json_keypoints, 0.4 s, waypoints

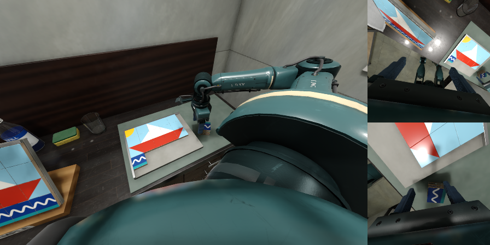R 319 -379 81, 1 -1 -100, 84 -55 1, 72. L 462 122 375, 0 0 -100, 1 -100 0, 110. Base. Head -45 46. Camera 86 -57 500, 49 -49 -72, -70 -71 0
{"right": {"points": [318.2, -377.9, 201.0, 280.5, -353.4, 80.5, 357.7, -404.2, 81.4]}, "left": {"points": [462.8, 121.5, 494.8, 462.7, 56.8, 374.6, 461.7, 186.8, 375.0]}, "base": [0.0, 0.0, 0.000], "head": [-0.779, 0.803]}

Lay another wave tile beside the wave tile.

{"right": {"points": [307.7, -423.1, 201.0, 278.8, -388.3, 80.6, 337.8, -459.4, 81.3]}, "left": {"points": [462.9, 121.5, 494.8, 462.8, 56.9, 374.6, 461.8, 186.9, 375.0]}, "base": [-0.2, 0.0, 0.000]}
